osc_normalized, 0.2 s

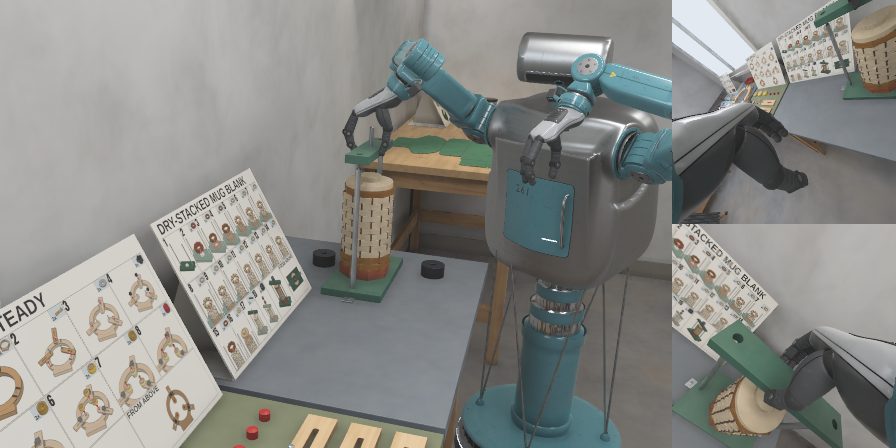R 604 -138 315, 0 0 -100, 58 -82 0, 44, tips 15 17 124, 21 75 125, 4 76 125. L 417 180 303, 0 0 -100, -100 0 0, 63, tips 15 -8 124, 21 -86 126, 5 -86 126. Base. Camera 1641 1019 652, -60 -73 -31, -78 63 4

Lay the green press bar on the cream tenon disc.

[0.000, 0.001, -0.045, 0.000, 0.000, 0.000, 0.39, 0.000, 0.000, 0.000, 0.000, 0.000, 0.000, 0.000, 0.000, 0.000, 0.000, 0.000, 0.000, 0.000, 0.000, 0.000, -0.32, 0.000, 0.000, 0.000, 0.000, 0.000, 0.000, 0.000, 0.000, 0.000, 0.000, 0.000, 0.000]
